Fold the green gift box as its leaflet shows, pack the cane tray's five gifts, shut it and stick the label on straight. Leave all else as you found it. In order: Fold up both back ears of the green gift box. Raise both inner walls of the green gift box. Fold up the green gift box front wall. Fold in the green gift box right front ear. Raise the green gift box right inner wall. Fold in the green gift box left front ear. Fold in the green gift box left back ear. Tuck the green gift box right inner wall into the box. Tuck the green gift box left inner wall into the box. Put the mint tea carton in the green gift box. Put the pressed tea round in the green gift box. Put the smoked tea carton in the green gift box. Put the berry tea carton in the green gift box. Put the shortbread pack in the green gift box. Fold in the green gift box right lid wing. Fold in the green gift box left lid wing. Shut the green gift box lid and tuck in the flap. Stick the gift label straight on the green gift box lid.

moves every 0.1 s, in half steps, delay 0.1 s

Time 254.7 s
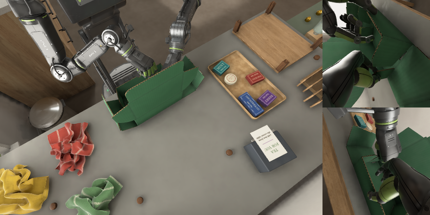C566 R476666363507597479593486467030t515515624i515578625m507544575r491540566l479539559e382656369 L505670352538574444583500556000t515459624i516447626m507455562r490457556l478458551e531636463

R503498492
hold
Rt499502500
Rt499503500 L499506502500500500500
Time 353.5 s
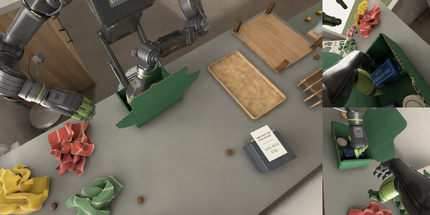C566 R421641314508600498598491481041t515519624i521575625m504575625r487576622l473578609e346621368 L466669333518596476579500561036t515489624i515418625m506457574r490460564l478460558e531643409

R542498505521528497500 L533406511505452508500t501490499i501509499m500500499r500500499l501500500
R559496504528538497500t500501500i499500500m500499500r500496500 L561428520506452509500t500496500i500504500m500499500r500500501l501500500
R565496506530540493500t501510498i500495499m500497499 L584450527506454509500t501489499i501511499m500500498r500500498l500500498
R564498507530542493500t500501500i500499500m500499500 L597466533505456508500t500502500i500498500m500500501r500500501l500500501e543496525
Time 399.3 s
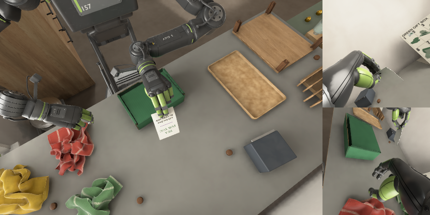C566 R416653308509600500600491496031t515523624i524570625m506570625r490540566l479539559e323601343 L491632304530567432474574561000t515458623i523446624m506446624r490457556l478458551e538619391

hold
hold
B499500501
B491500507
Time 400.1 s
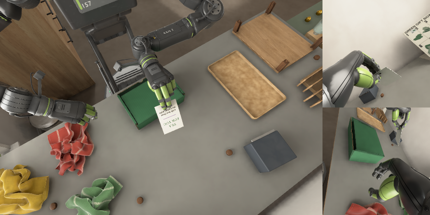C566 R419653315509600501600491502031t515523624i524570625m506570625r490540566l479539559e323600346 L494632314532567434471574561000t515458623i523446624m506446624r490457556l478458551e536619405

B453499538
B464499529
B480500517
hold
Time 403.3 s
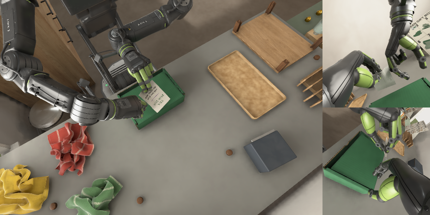C566 R463650312498600499586502551038t515520624i524573625m506574625r490540566l479539559e382607336 L476638330540567438464574556000t514459623i524447625m506446624r490457556l478458551e511624420

R480500487e492492497 Lt501497499r500501502
hold
Lm500501500
Lt501496499i499502499r500499499
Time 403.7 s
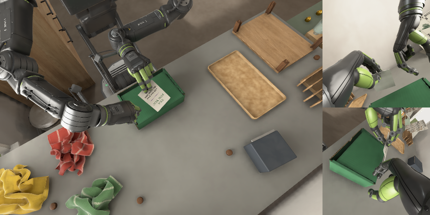C566 R459650308498600499586502551037t515520624i524573625m506573625r490540566l479539559e379606336 L476637330540567438464574556000t514459623i524447625m505445624r490458559l479459553e511624420

Lm500502499l500500499
Lr500499498
hold
R499496504
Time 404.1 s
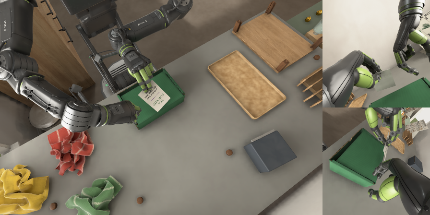C566 R459650308498600499586503551037t515520624i524573625m506573625r490540566l479539559e380606336 L477638330540567438464574556000t514459623i523447625m506446624r490457557l478459552e511624420

hold
hold
hold
L502498504493508510500t502496499
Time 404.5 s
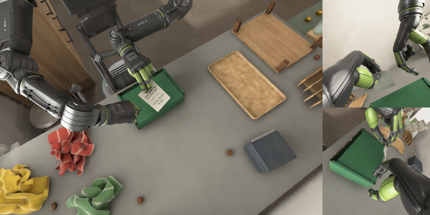C566 R458650308498600499586503551037t515520624i524573625m506573625r490540566l479539559e379606336 L477638330540567438464574556000t514459623i523447625m506446624r490457557l478459552e511624420

L504500505488514518500
L504500508487518520500
L504500508487518520500
L503500507487518520500t501497499m500501500
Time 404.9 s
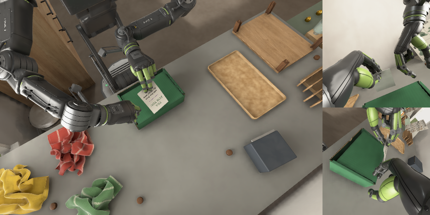C566 R459650308498600499586503551037t515520624i524573625m506573625r490540566l479539559e379606336 L477638331525566429461574555000t515459623i523447625m506446624r490457557l478459552e515625425

L503504507488518518500
L500516507492512512500t501498499e513506523
L498530511r500500501e501510513
L490534519499500502500t501498500e493516510
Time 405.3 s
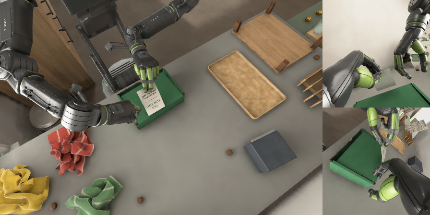C566 R459650308498600499586503551037t515520624i524573625m506573625r490540566l479539559e379606336 L476641331511563423458573554000t515459623i523447625m506445624r490457557l478459552e520627432

L483532525l500500501
L481530528t501496499
L483530529t501497499
L485532526t501498500l501500500
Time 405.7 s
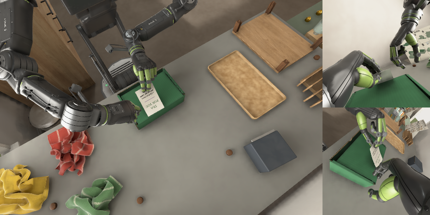C566 R458650308498600499586503551037t515520624i524573625m506573625r490540566l479539559e379606336 L473648336510563423457573554000t515459624i523447625m506445624r490457558l478459553e518631435

L487534523t501500500i500501500r500501501l501500501
L488534521m501500500r500501502l501501502e492514509
L489532517t501500500r500501503e492510504
L493518510i500499500m500499500r500501503l500501503
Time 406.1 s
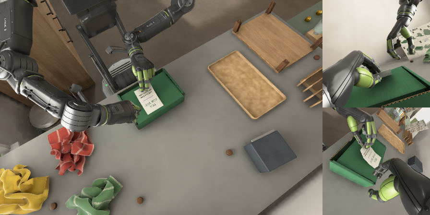C566 R458650308498600499586503551037t515520624i524573625m506573625r490540566l479539559e379606336 L470656341511563423457573554000t515460624i524447625m506445624r490458560l479460554e516635438

Lt500501500r500501503
L501498503l500500502
Lr500500502
Lt500502501i500499501m500500501r500500502l500500502
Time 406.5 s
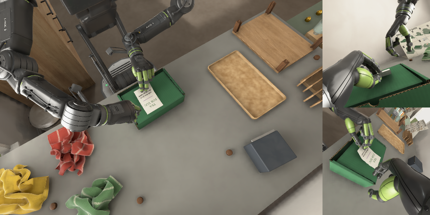C566 R459650308498600499586503551037t515520624i524573625m506573625r490540566l479539559e379606336 L470657341511563423457573554000t515461624i524446625m506445624r490459563l478460557e516636438

Lr500500502
Li500499500r500500502
L502498504l501500501
hold
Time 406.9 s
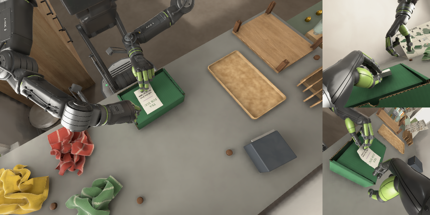C566 R459650308498600499586503551037t515520624i524573625m506573625r490540566l479539559e379606336 L470657342511563423457573554002t515462625i523445625m506445625r490459565l478460558e516636438

L501498503
Lt499500499l500501501
hold
R511496512
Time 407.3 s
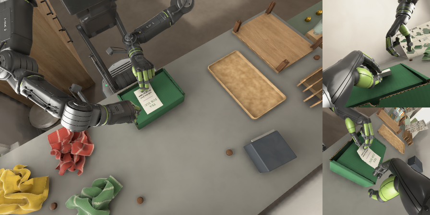C566 R458650308498600499586503551037t515520624i524573625m506573625r490540566l479539559e379606336 L470657342510563423457573554003t516462625i524445625m506445625r490459566l479461559e516636438

R535494530501500498500 L498498506t499500500
R553494543 L499498509t499499500
R558498546 L498498511
R556506546 L499498509
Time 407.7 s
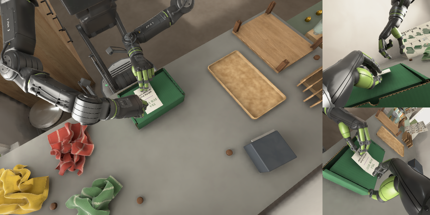C566 R466650314499600499586502551037t515520624i524573625m506573625r490540566l479539559e383607337 L470657342511563423457573554003t515462624i524445625m506445625r490459566l479461560e516636439

R554514545
R549518542501500498500
R543518536
R531514525
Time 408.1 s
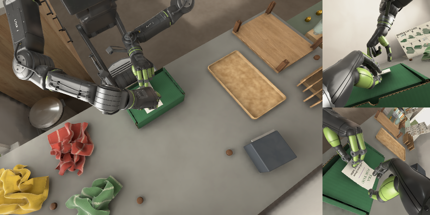C566 R478653323499600500586501551037t515520624i524573625m506573625r490540566l479539559e391609339 L470657343511563423457573554002t515462624i524445625m506445625r490459566l479461560e516636439

R516506513
hold
hold
hold
hold
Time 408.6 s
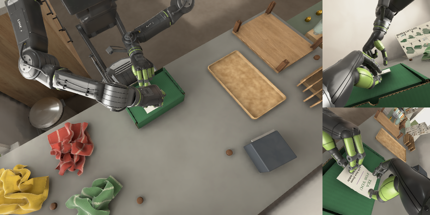C566 R481655325499600500586501551037t515520624i524573625m506573625r490540566l479539559e394610340 L470657343511563423457573554002t515462624i524445625m506445625r490459566l479461560e516636439

R499514502 Lt501500500
R499530502501502498500e497510505
R499528502
R497514501
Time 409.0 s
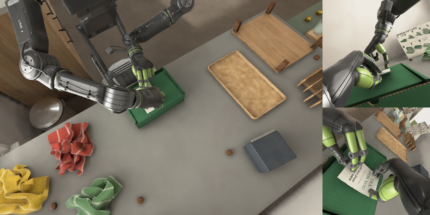C566 R481659325500600500586500551037t515520624i524573625m506573625r490540566l479539559e394612340 L470657343511563423457573554002t515462624i524445625m506445625r490459566l479461560e516636439

R499508502
R499510502 Lt500506500i500494500m500494500
L499494502t500511500i500491500m500491500
R497510501m500502501 L498492503t500512500
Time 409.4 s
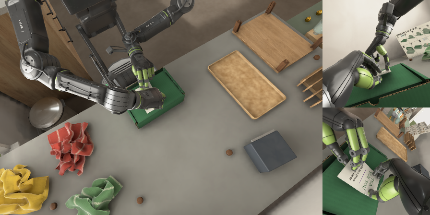C566 R481660325501600500586499551037t516520624i524573625m506572625r490540566l479539559e394612341 L470657343511563423457573553011t515466624i524440625m506440625r490459566l479461560e516636439

Rt499501500 L497490505t501510500
L492488512501502498500
L482482538507506497500
Rm500503501 L480478563515508496500t500498500e523488520
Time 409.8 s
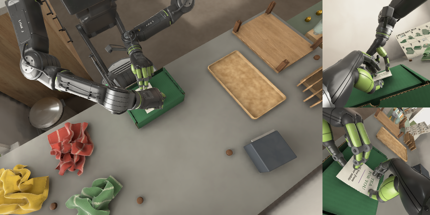C566 R481660325501600500586499551037t516520624i524573625m506572625r490540566l479539559e394612341 L469655345511563423459573554025t515475624i524436625m506436625r490459566l479461560e516636439

L492472577518510495500t500496500e539478528
Rt498501501m500503502 L512464575519510493500t500503500i500492500m500492500e551466539
L537464568521512494500t500508500i500489500m500489500e561452550
L555464558521512494500e567438561
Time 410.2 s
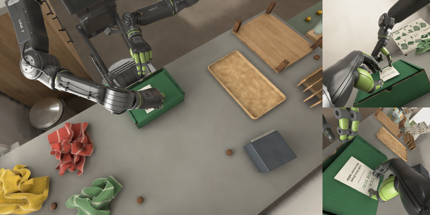C566 R481660325500600500586499550037t516521625i524573625m506573625r490540566l479539559e394612341 L469650361508572432466566567029t515475624i524432625m506432626r490459566l479461560e523632445

Rt498500500 L569470551518512495500e566426570
L574472544518510495500e562420577
Rm501503501 L575474542519510493500e551416582
Rm501504501 L576474541518510495500e541412590
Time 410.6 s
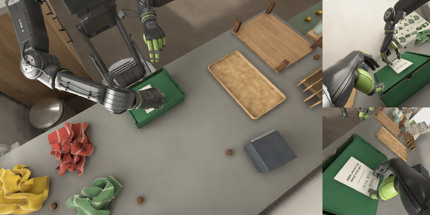C566 R481660325500600500586500550037t516521625i523573625m506572625r490540566l479539559e394612341 L484644372506581442475558578042t515482624i524425625m506425626r490459566l479461560e537617460

L574474540518510495500
L575474542519512493500
Rt497500499m500504502 L575474542519512493500
L570478539518510495500
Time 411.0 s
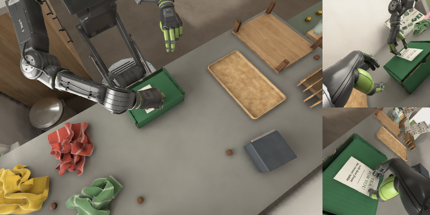C566 R481660325500600500586500550037t516521625i523573625m507572625r490540566l479539559e394612341 L502639382506589454486546588042t515482624i524425625m506425626r490459566l479461560e544595485

Rm500505502 L542484523
Rt498500500
Rm500506502 L498498499
L498500499
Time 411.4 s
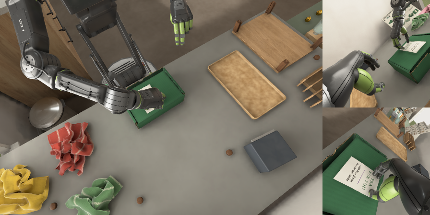C566 R481660325501600500586499550037t514521624i523573625m507572625r490540566l479539559e394612341 L508637385505591458488542590042t515482624i524425625m506425626r490459566l479461560e543591492

R495510504t499500500m500507502
R486510517
R475510534
R470510542t501500500
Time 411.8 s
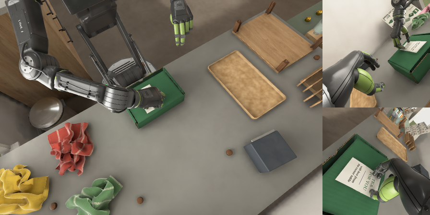C566 R480660327501600500586499550037t512521624i523573625m506574625r490540566l479539559e392613340 L508637385505591458488542590042t515482624i524425625m506425626r490459566l479461560e543591492

R468508541t502500500
R477508528
Rm500501501
R495508504
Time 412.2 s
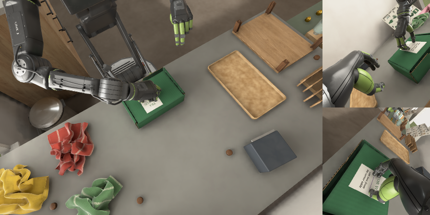C566 R476660333501600500586499550039t514521624i523573625m506577626r490540566l479539559e385615340 L508637385506591458488542590042t515482624i524425625m506425626r490459566l479461560e543591492

Rm501500501
R492508504m501499501
R486508514
R478508526m501499501
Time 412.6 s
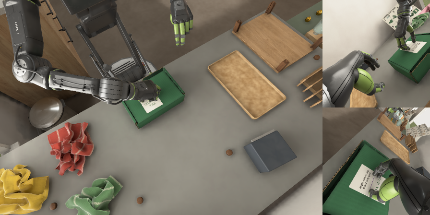C566 R476660334501600500586499550038t514521624i523573625m506575626r490540566l479539559e384615340 L508637385505591458488542590042t515482624i524425625m506425626r490459566l479461560e543591492

R473508533
R472508534
R474508536e474502500
R476508532
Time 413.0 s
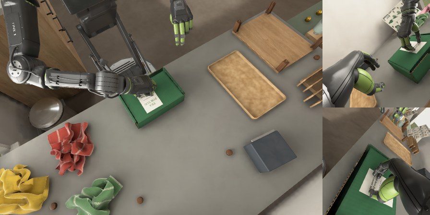C566 R471660341501600500586499550036t514521624i523573625m506572625r490540566l479539559e378616340 L508637385505591458488542590042t515482624i524425625m506425626r490459566l479461560e543591492

R484498521
R491492506t501505501i500494500m500495501
R498492499t501511501i500488500m500488500
R499498497t501511500m500492499
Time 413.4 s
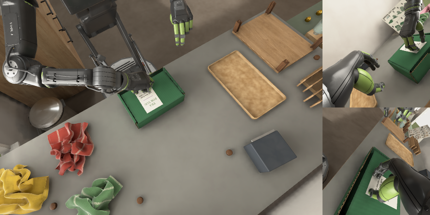C566 R470660343500600500586500550027t515525625i524567626m506568626r490540566l479539559e376616340 L508637385505591458488542590042t515482624i524425625m506425626r490459566l479461560e543591492

R500506500t500506500i500494500m500493499
R499510497t500502499m500497499
R510508481t501509497i499495498m499493498r500501498l500500499
R521506461t501518494i499491497m499491497r500500497l501500497
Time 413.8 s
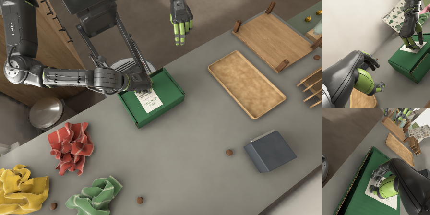C566 R470661343500600500586500551014t516532624i524561625m507561625r490540566l479539559e377616340 L508637385506591458488542590042t515482624i524425625m506425626r490459566l479461560e543591492

R528504451t501519494i499491497m499491497
R529502449t500512496r500500497l501501497
R528500451t499489504i501508503m501508503r500500502l500500502
R528500451t499488504m501508503r500500502l500500502
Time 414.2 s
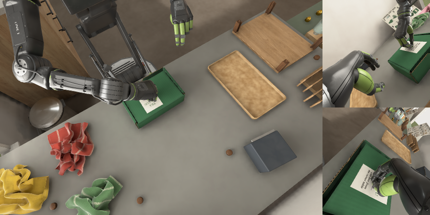C566 R477661333500600501586500551000t516545621i523554623m505553622r490540562l479540556e385615340 L508637385505591458488542590042t515482624i524425625m506425626r490459566l479461560e543591492

R528502451i501509503
R525504454i501507502m500505502r500500502l500500502
R514506471t498496501m500504502
R503506488i500504501l500500501
